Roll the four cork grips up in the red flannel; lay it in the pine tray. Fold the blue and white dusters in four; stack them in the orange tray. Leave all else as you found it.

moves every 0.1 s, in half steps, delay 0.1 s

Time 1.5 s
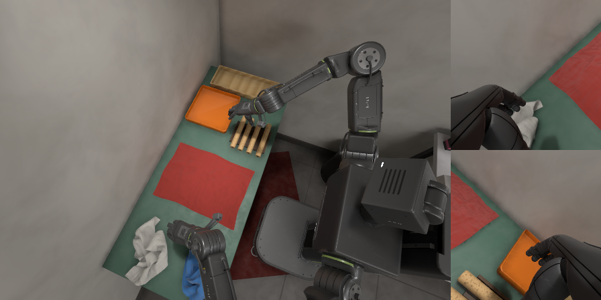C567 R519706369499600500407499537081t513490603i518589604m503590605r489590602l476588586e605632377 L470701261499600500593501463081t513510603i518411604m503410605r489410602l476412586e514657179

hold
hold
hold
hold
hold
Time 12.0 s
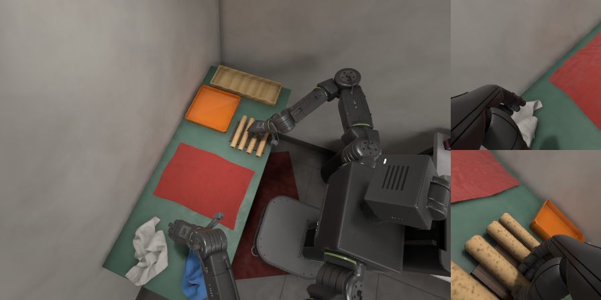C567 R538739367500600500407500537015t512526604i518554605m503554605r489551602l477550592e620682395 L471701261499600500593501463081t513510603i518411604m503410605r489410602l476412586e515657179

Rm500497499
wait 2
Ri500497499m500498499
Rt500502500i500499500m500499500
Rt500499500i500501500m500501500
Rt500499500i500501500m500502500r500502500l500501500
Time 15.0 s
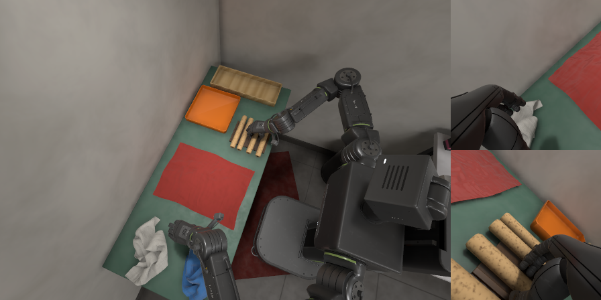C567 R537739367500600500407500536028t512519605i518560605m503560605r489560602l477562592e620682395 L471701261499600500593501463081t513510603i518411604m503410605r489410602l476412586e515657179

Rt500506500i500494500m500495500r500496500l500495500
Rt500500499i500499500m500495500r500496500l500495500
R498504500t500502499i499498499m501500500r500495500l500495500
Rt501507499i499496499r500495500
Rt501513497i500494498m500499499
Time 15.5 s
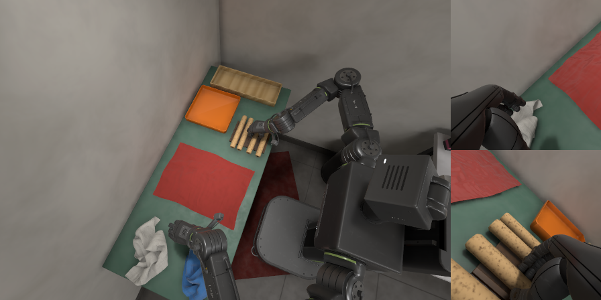C567 R538739367500600500407500536021t513522604i518556605m504555605r489553602l477553592e620682395 L471701261499600500593501463081t513510603i518411604m503410605r489410602l476412586e515657179

Rt501514496i500493498m500497499r500499500
Rr500498499
Rr500497499l500499500
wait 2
R496496499
R496488499
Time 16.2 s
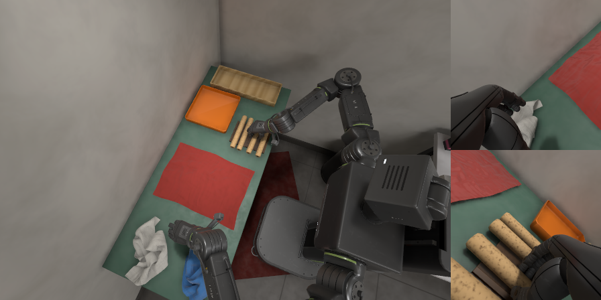C567 R538739367500600500407500536018t513524604i518555605m504555605r489553602l476551592e620682395 L471701261499600500593501463081t513510603i518411604m503410605r489410602l476412586e515657179

R494476499
R494466499
R494460499500502500500
R492458498
R485464486
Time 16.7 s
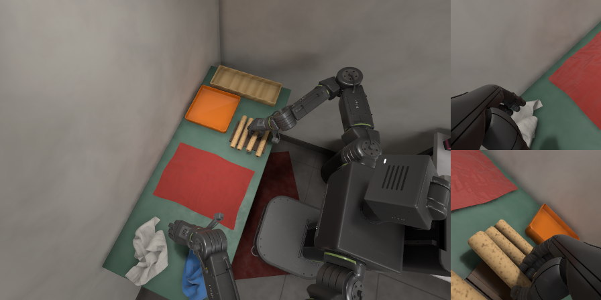C567 R537733367500600500407500537018t513524604i518555605m504555605r489552602l476551592e620681395 L471701261499600500593501463081t513510603i518411604m503410605r489410602l476412586e515657179

R473472469t500511497r501498499
R454482443
R441492424500498500500
R433496411
R430500407e408484488
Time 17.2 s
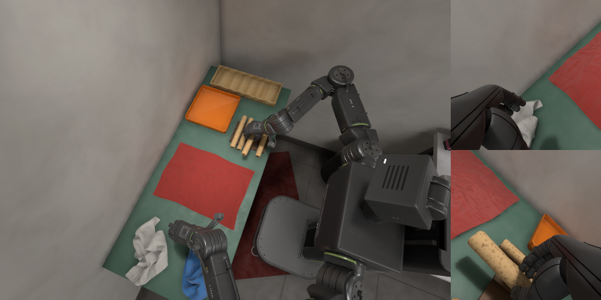C567 R530728358500600500407500537018t513524604i518555605m504555605r490552602l476551592e610679395 L471701261499600500593501463081t513510603i518411604m503410605r489410602l476412586e515657179

R431500405498498500500e404466478
R429500402e404442470
R431498403500496500500e405428458
R431500405e408420446
R430498407e416416438
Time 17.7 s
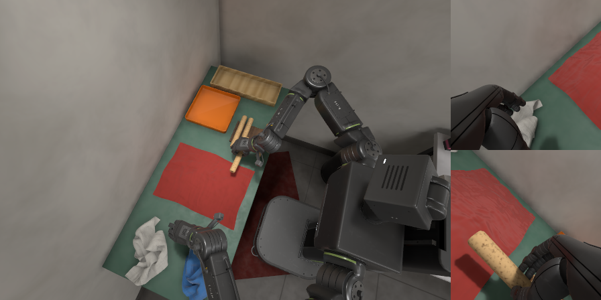C567 R517727338500600500406500535018t513524604i518555605m504555605r490552602l476551592e584672388 L471701261499600500593501463081t513510603i518411604m503410605r489410602l476412586e515657179

R430498409500498500500e422436433
R430498407e429456435
R430498407e437458431
R435504414e446466435
R443510424500498502500e457476442
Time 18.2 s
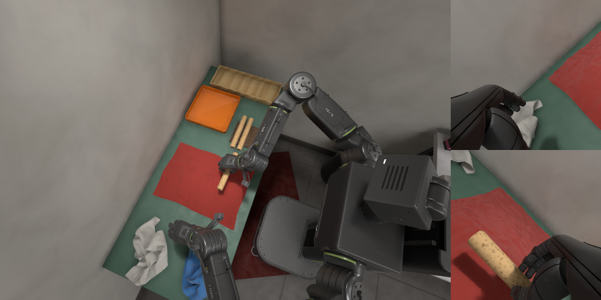C567 R503727319500600500406500534018t513524604i518555605m504555605r490552602l476551592e563660371 L471701261499600500593501463081t513510603i518411604m503410605r489410602l476412586e515657179

R451518439
R459524451
R466530463
R474532473t499511497r500499500
R483536484500500500500
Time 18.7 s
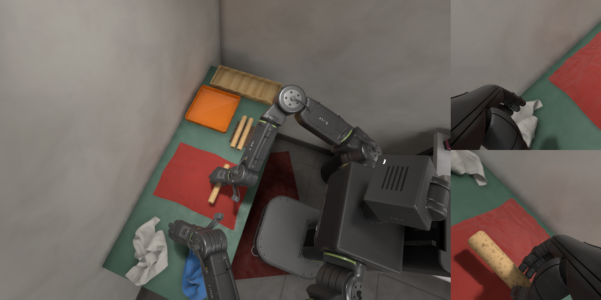C567 R495730308500600500406500534018t513524604i518555605m504555605r490552602l476551592e553660358 L471701261499600500593501463081t513510603i518411604m503410605r489410602l476412586e515657179

R492536492
R495534497
R496528499
hold
hold
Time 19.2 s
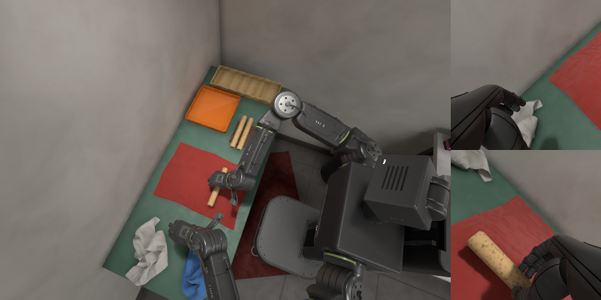C567 R494736306500600500406500534018t512524604i518555605m504555605r490552602l476551592e550665356 L471701261499600500593501463081t513510603i518411604m503410605r489410602l476412586e515657179

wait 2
R496504499
R496506499502500499500
R496510499505500497500
R496512499507498496500
R494514499507498496500
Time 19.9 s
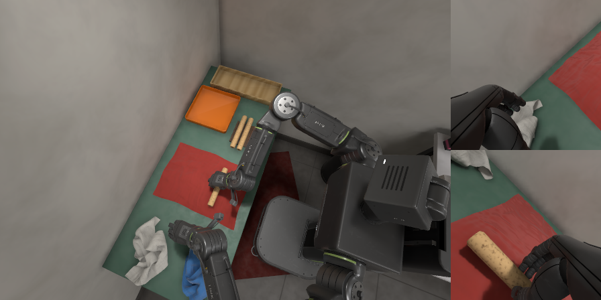C567 R494737306500600501406500533018t512524604i518555605m504555605r490552602l476551592e550665356 L471701261499600500593501463081t513510603i518411604m503410605r489410602l476412586e515657179

R494514499507498498500
R496512499
R496512499
R496510499
R496510499
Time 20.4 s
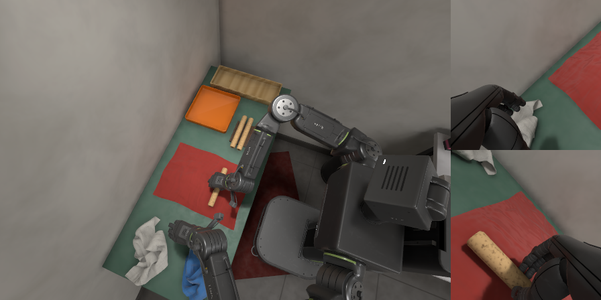C567 R494739306502600505405500533018t512524604i518555605m504555605r490552602l476551592e548666354 L471701261499600500593501463081t513510603i518411604m503410605r489410602l476412586e515657179

R496510499
R496510499
R496510499
R496510499
Rt501511498m500497499r500498499
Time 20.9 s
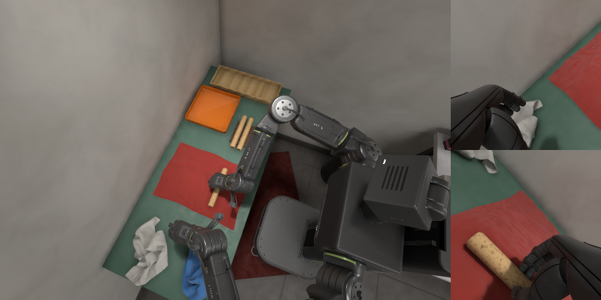C567 R494740306502600505405500532018t512524604i518555605m504555605r490552602l476551592e548667354 L471701261499600500593501463081t513510603i518411604m503410605r489410602l476412586e515657179

R496510499
R496504499 L497504497
hold
hold
R496504499
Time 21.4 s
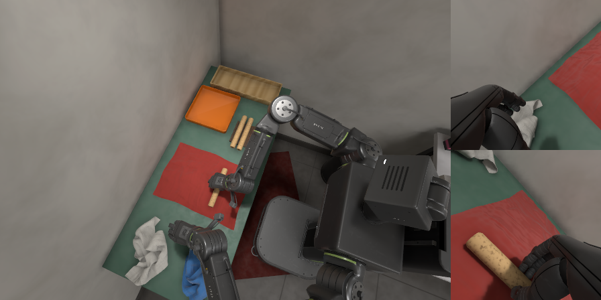C567 R494740306502600505405500532018t512524605i518555605m504555605r490552602l476551592e548667354 L471701261499600500593501463081t513510603i518411604m503410605r489410602l476412586e515657179

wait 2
Rt501509497i500495499r500499500
Rt500503499i500498500m500499500
Rt500499500i500501500m500501500r500501500
Rt500499500i500501500l500502500
Rt500499500i500502500m500502500r500502500l500503500
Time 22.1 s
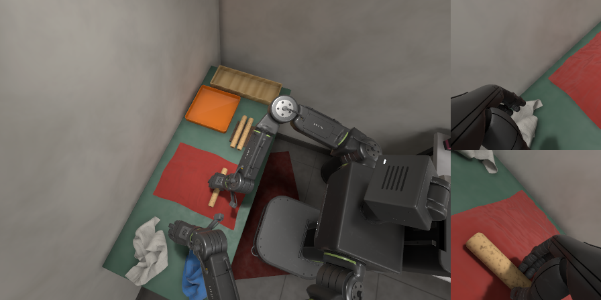C567 R494740306502600505405500532021t512523605i518556605m504556605r490552602l476551592e548667354 L471701261499600500593501463081t513510603i518411604m503410605r489410602l476412586e516657179

Rt500498500i500502500m500503500r500503500l500503500
Rt500494500i500505500m500505500r500507500l500506500
Rt500493500i500506500m500506500r500509500l500510500
Ri500504500l500510500
hold
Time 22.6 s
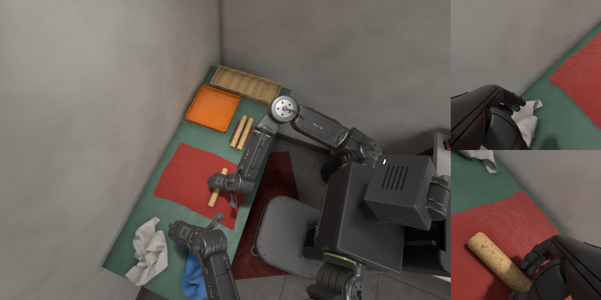C567 R494740306502600505405500533033t512517605i518562606m504562605r489561602l476561592e548667354 L471701261499600500593501463081t513510603i518411604m503410605r489410602l476412586e516657179

hold
Rt501500500
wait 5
R496498499
R496490499
R496478499498500500500
R496470499496502501500
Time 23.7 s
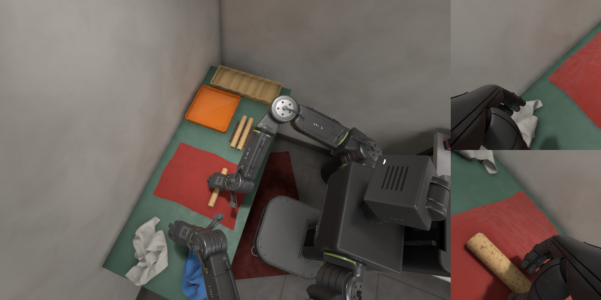C567 R494740306502600505405500533035t513515605i518563606m504563605r489563602l476565592e548667354 L471701261499600500593501463081t513510603i518411604m503410605r489410602l476412586e516657179

R496464499
R498462501496502501500
R504462507496502501500
R513466515496502501500
R526472527e547462551
